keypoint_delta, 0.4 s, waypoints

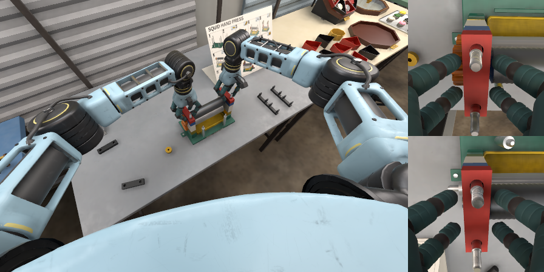R 100 521 488, -2 100 -1, -84 -2 -54, 33, tips 18 -24 131, 19 25 131, -19 24 131, -19 -24 131. L -70 521 384, 0 100 0, 85 0 53, 27, tips 18 22 130, 19 -21 130, -19 -21 130, -19 22 130. Base. Camera 674, 0 88 47, 100 0 0

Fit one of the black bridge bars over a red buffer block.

R501483500504500503496500498t500499500i500501500m500501500r500499500 L500468500506501503495501496t500503501i500497501m500497500r500503501 B500500500
